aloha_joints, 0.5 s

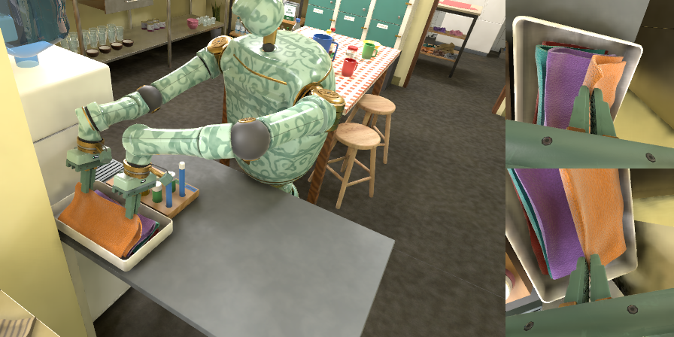R joints 76 8 -48 63 80 -112 -36, 672 -83 104, 24 10 -97, 90 34 26, 4. L joints 110 14 -112 79 -120 84 -26, 612 81 106, 24 10 -97, 90 35 26, 4. Torso joints 230. Base. Camera 878 813 816, -56 -59 -58, -77 62 11
[1.912, 0.247, -1.950, 1.386, -2.086, 1.463, -0.449, 0.04, 1.323, 0.136, -0.841, 1.099, 1.390, -1.955, -0.632, 0.04, 0.230, 0.000, 0.000, 0.000]

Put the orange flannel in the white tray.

[1.863, 0.253, -1.939, 1.446, -2.069, 1.459, -0.396, 0.00, 1.253, 0.188, -0.860, 1.211, 1.471, -2.067, -0.525, 0.00, 0.230, 0.000, 0.000, 0.000]
